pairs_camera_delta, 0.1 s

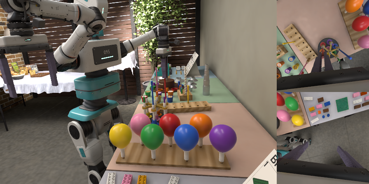R -339 -15 633, 8 95 29, -56 28 -78, 128. L 160 -97 1149, 8 95 29, -48 29 -83, 10. Base. Camera 550, -8 -95 -29

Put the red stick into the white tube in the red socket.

L: position x=+1 y=+11 z=+3 grip=-10 | base forward=+0 left=+0 turn_left=+0.0
